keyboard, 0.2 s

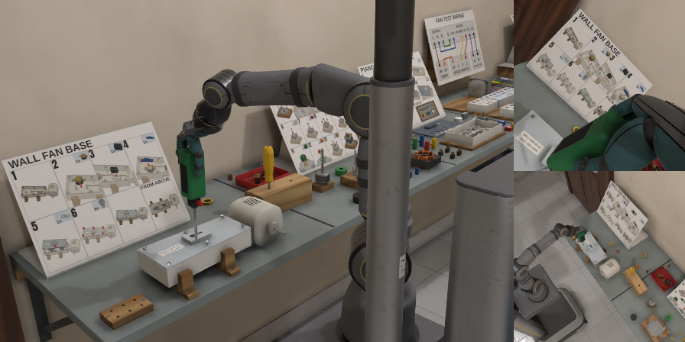R -162 426 1137, -5 100 0, -63 -3 77, 36, tips 13 14 105, 16 62 105, 3 63 105. Base. Camera 703, -2 36 93, 100 5 0

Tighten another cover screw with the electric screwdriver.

> d8 f6 w9 e3 x14 thumb -2 0 0
